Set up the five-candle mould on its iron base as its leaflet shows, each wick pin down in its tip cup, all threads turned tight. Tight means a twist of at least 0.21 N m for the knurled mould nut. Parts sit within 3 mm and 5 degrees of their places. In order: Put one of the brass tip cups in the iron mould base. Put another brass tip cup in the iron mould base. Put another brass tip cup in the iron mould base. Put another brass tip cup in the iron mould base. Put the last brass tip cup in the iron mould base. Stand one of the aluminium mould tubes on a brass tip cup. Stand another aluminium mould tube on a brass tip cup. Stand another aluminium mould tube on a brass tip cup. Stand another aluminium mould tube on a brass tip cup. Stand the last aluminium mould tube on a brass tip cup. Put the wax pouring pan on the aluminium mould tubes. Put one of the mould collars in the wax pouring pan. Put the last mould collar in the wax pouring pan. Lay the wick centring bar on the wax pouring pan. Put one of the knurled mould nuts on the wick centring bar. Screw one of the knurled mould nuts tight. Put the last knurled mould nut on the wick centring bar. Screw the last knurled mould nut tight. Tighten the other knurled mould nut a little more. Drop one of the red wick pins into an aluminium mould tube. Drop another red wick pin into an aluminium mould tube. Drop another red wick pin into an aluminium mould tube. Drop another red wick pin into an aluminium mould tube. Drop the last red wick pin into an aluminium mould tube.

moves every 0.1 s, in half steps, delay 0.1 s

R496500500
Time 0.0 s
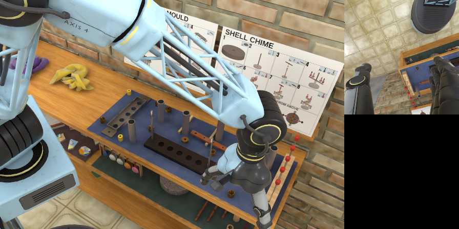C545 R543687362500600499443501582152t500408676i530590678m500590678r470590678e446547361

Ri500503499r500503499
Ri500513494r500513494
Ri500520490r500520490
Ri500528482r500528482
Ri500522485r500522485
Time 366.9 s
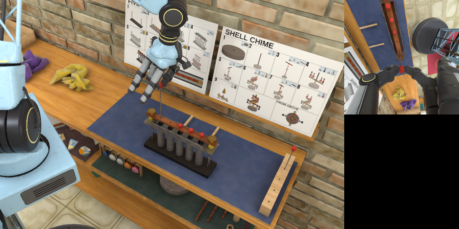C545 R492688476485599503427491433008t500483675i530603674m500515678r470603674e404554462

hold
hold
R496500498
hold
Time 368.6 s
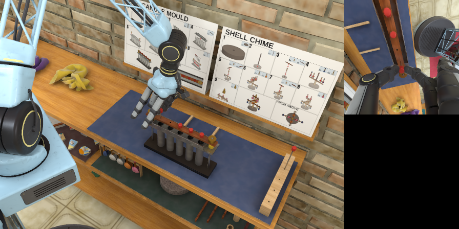C545 R492720476485599502427491432008t500483675i530602674m500515678r470603674e417568477

R498528496
R498518498
R498510498
hold
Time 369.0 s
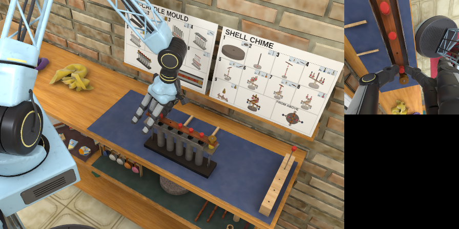C545 R492725476485599503427491432008t500483675i530602674m500515678r470603674e421572480

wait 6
R500502498t500511496i500503498m500483493r500503498
Rt500501500i500501500m500499500r500501500
Rt500499500m500501500
R498500498
R498492498t500499499m500500499
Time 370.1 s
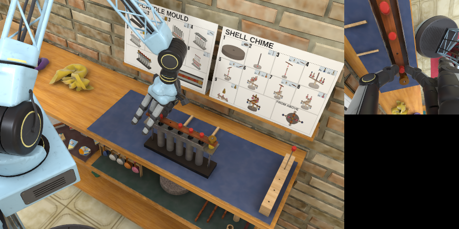C545 R492725476486599503427491432012t500482676i530602674m500517678r470602674e421572481

R500484496t500499499m500500499
R511474489t500495500i500505497m500505500r500505497
R527468483t500490500i500513491m500510500r500513491
R551470471500500498500i500515489r500515489
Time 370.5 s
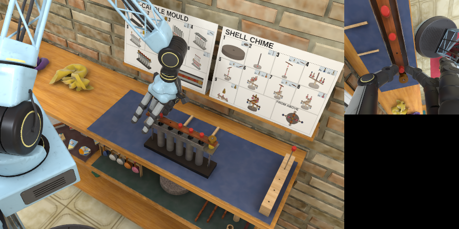C545 R493722475486599503427491433015t500480675i530604673m500518678r470604673e420571479

R572476460t500494500i500510493m500506500r500510493
R588484455498500496500m500502500
R596490457498500496500i500505496r500505496
R598494461500500496500i500506494r500506494
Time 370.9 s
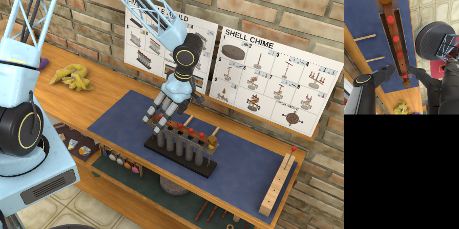C545 R507717468487599502427492433032t500471675i530616665m500527678r470616664e428571477

R602498463500500494500i500507493r500507493
R604500467
R603500469500500494500
R603500471500500494500i500502499r500502499e582560504
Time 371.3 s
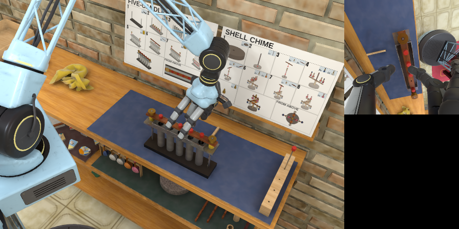C545 R529716461489599501426493433032t500471675i530622658m500527678r470622658e443577476

R603502469500500494500
R603502469500500494500
R603502471500502494500
R603502471500502494500
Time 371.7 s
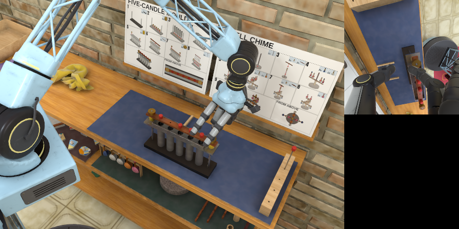C545 R550716455492600501426495433032t500471675i530625657m500527678r470625657e458586475

R603504471500500494500
R603504469500500494500
R603502469502500494500
R603502469502500492500
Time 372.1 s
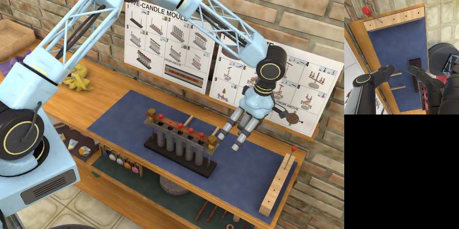C545 R572717450494600500426496433032t500471675i530625657m500527678r470625657e472596470

R605502469
R603504471500500494500
R599506473500500494500
R583508476
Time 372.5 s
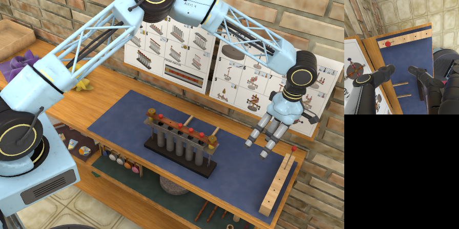C545 R592717444497600500426497433032t500471675i530625657m500527678r470625657e487607462

R563510481502500494500
R537512488
R518510495
R504506500
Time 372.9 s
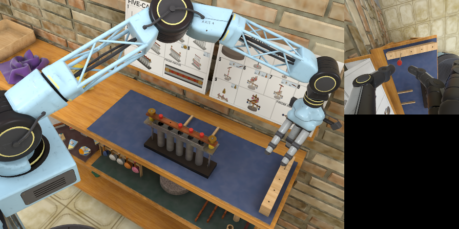C545 R609719440499600499426499433032t500471675i530624657m500527678r470625657e497616454

hold
hold
hold
hold
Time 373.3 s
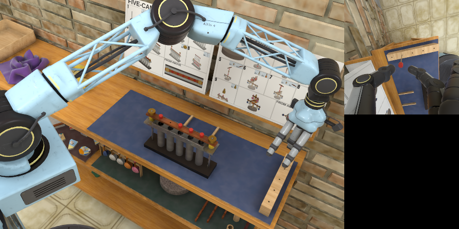C545 R610720440500600500426500433032t500471675i530624657m500527678r470625657e498617454

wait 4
R496500500
hold
hold
hold
R498502500498500502500
R498508502496502506500
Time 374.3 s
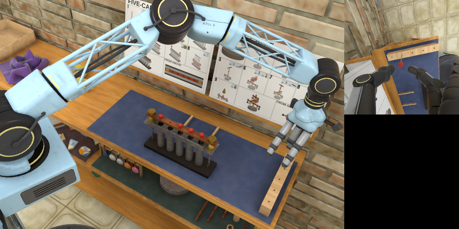C545 R610720440500600500426500433032t500471675i530624657m500527678r470625657e497617454

R498520504495502510500
R498528506495500512500
R498532504495500510500
R498530502
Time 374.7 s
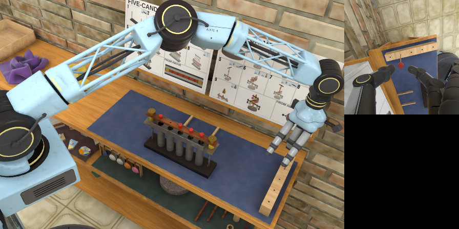C545 R610723441494600496426493433032t500471675i530624657m500527678r470625657e501623453

R496524500500500502500
R496516498
hold
hold
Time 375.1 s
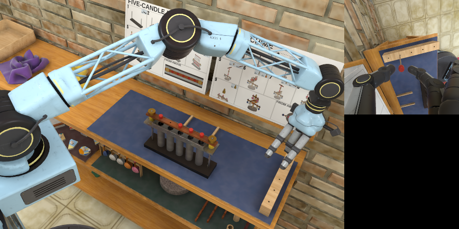C545 R610728441491599495426490434032t500471675i530624657m500527678r470625657e502628452

hold
Rm500499500
Rt500504500m500495500
hold
Rm500495500
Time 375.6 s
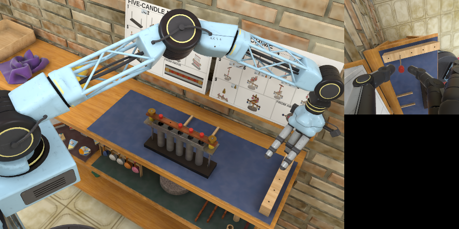C545 R610729441491599495426490434031t500472675i530624657m500526678r470625657e503628452

Rt500504500m500495500
Rm500495500
Rt500504501m500495500
Rt500504501m500495500
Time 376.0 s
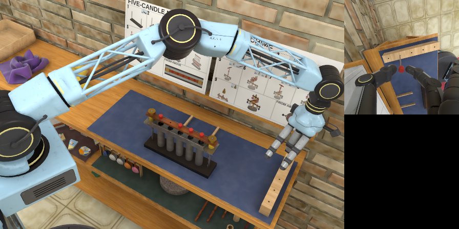C545 R610728441491599495426490434020t500476675i530624657m500519678r470625657e503628452

Rt500504500m500495500
Rt500505500m500495500
Rt500504499m500495498
Rt500512495i500497503m500482492r500497503
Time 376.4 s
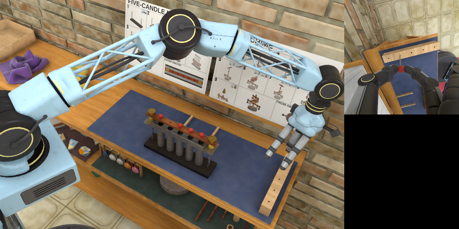C545 R610728441491599495426490434012t500480676i530624657m500515679r470625657e503628452

Rt500519491i500493506m500471484r500493506
Rt500522490i500493506m500467482r500493506
Rt500522490i500492506r500492506
R498492500i500492506r500492506
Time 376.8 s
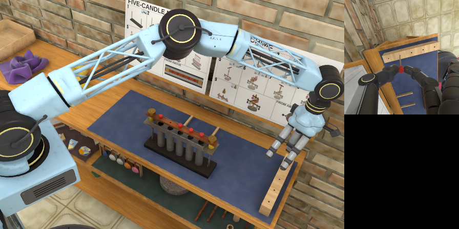C545 R610729441491599495426490434009t500482675i530618662m500514677r470619662e503628452

R498482500i500492506r500492506
R496464498i500492505r500492505
R496450498i500492505r500492505
R496438500i500493504r500493504
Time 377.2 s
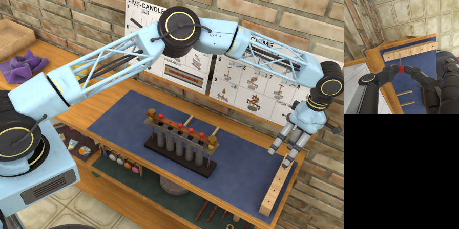C545 R610724441491599495426490434009t500482675i530609669m500514677r470609669e502626452

R494434502i500493504r500492504
R480438505
R464442510i500495503r500494503
R439452521i500496502r500494503
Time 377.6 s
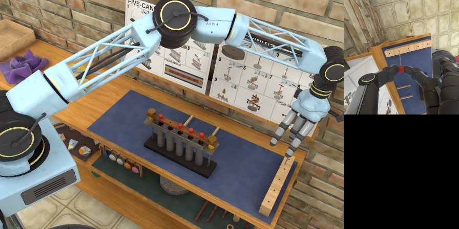C545 R608711442491600495426490434009t500482675i530601674m500514677r470600674e499619453

R419458528
R404466533
R398466533498500498500
R398468533i500498500
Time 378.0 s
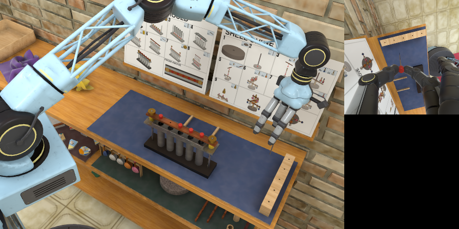C545 R594704447492600496426491434009t500482675i530598675m500514677r470596676e486605462

R396466535
R398468535
R398468535i500499501
R398468535500500500500
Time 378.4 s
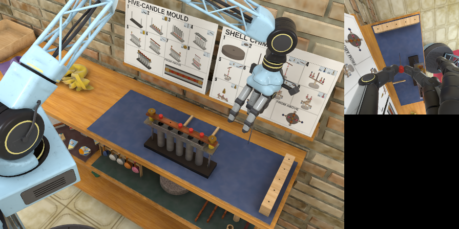C545 R570696454493600496426492434009t500482675i530596676m500514677r470595676e467590471

R396468535
R396468535
R396468535
R398468533498500500500
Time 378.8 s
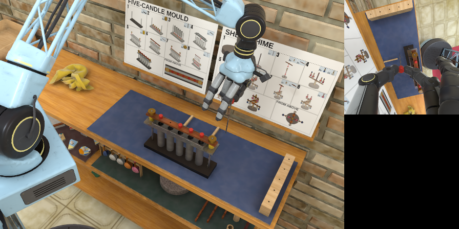C545 R552691460494600496425493434009t500482675i530595676m500514677r470595676e447578475

R395470531
R393472531
R393474529
R391478526498500500500
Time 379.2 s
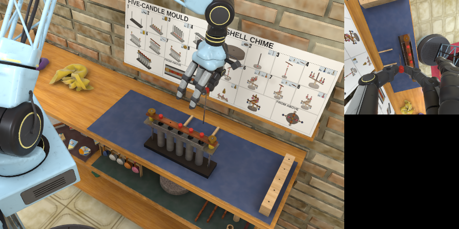C545 R528684467495600496425493434009t500482675i530595677m500514677r470595676e427568474

R393484521
R401494515
R414504510498500500500
R440512505
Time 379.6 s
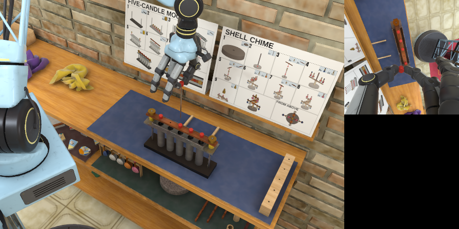C545 R507682471495600496425493434009t500482675i530595677m500514677r470595676e407560470

R464514504
R486512501
R494508498
hold
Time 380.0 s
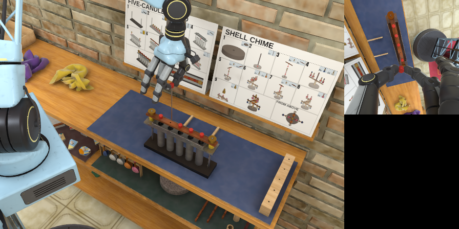C545 R501685471495600495425493434009t500482675i530595677m500514677r470595676e401558468

hold
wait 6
R498502498
R496502496
R494504492502500500500
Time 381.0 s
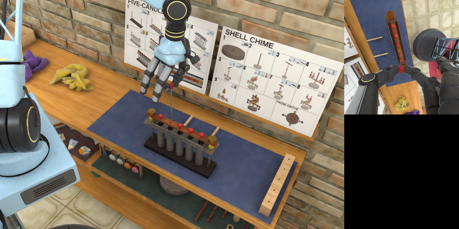C545 R501685471495600495425493434009t500482675i530595677m500514677r470595676e401559469

R494504492
R496506494
R498510498
R498512498
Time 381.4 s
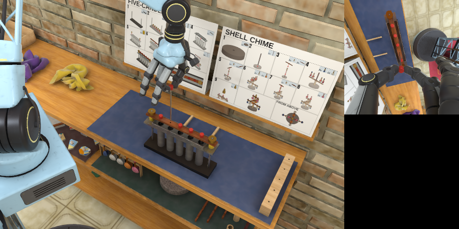C545 R501686470495600496425493434009t500482675i530595677m500514677r470595676e401558468

R496510498
R496510498
R496508498
R498508498
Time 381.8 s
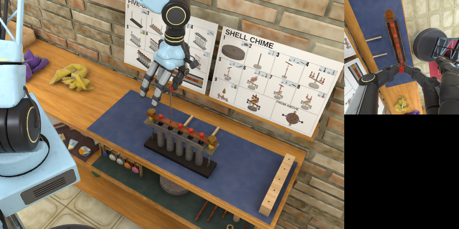C545 R500688470495600496425493434009t500482675i530595677m500514677r470595676e402559469

hold
hold
hold
R498510500
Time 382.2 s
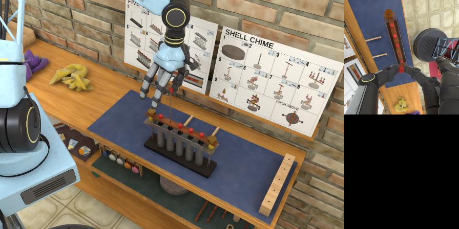C545 R500689470495600496425493434009t500482675i530595677m500514677r470595676e403559469

R498524500
R498548498
R498566498
R498576498e549552550
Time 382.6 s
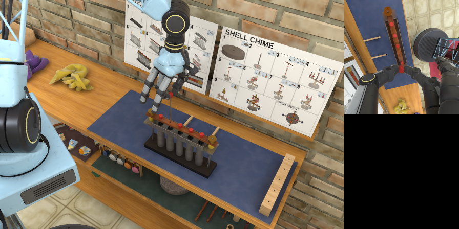C545 R500696470495600495425493434009t500482675i530595677m500514677r470595676e405561472

R498580498e551554549
R496582498502500500500e552554547
R496580498
R498570496
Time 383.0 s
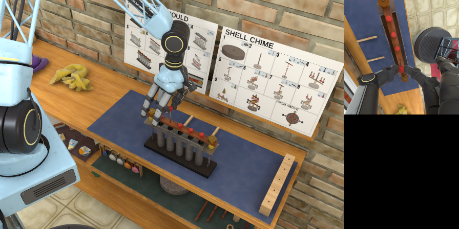C545 R500713470494600496425493434009t500482675i530595677m500514677r470595676e412569479

R498558498
R498542498
R498528498
R498516498
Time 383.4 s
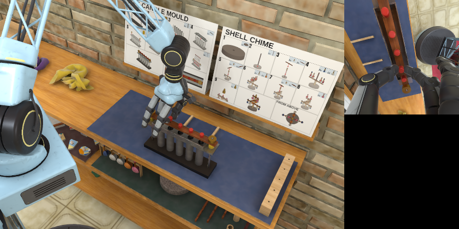C545 R501724470494600496425493434009t500482675i530595677m500514677r470595676e418575484

R498510498
hold
hold
hold
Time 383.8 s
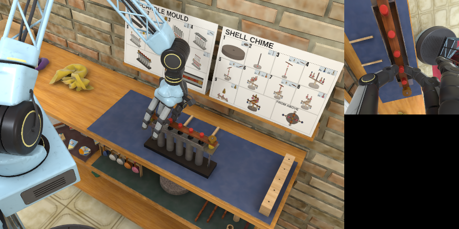C545 R501725470494600496425493434009t500482675i530595677m500514677r470595676e420576484

R498502498t500511496m500483493
Rt500501500m500499500
Rt500499500m500501500
R498498500
R498492500t500499499m500500499
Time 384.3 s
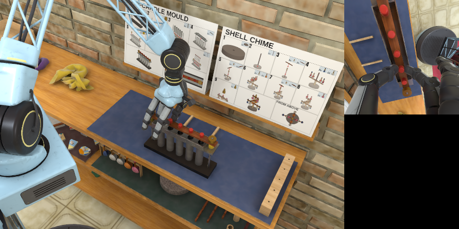C545 R501726470495600496425493434012t500480676i530595677m500516678r470595676e420576484

R496484498m500500499
R496468494t500495500i500502499m500504500r500502499
R493450488t500490500i500515491m500511500r500515492
R487434481t500490500i500521488m500511500r500522487
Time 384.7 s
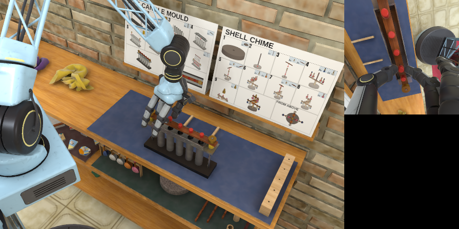C545 R500721470495600496425494434017t500478675i530596676m500518678r470596676e418574483

R481426473t500494500i500520487m500507500r500522485
R478432469t500499500i500516489r500514490
R478446469i500510492r500510492
R483464477i500507494
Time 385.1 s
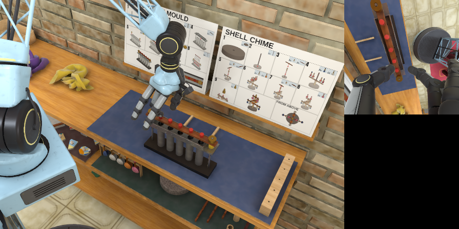C545 R497707464495600497425494434033t500470675i530620662m500527678r470620661e410564474

R489480487498500500500i500503497r500503497
R494492494
Ri500504496r500501499
hold
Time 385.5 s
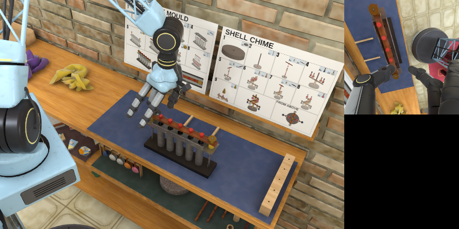C545 R495703462495600496425494434032t500471675i530621660m500527678r470624658e407560470

hold
Ri500503497
hold
hold
R498500498
Ri500503497
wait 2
Ri500503497
hold
Ri500503497
Ri500503497
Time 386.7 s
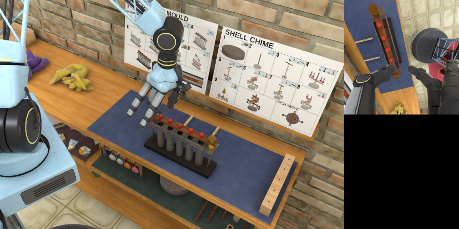C545 R495703462494600496425493434032t500471675i530618663m500527678r470625657e407561471

Ri500503497
hold
Ri500505496
Ri500506495
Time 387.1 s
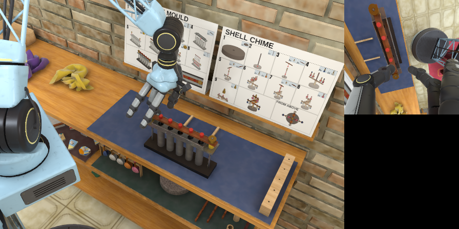C545 R495703462494600496425493434032t500471675i530615665m500527678r470625657e407561471

hold
Ri500505496
Ri500505496
Ri500505496
Ri500504497
done
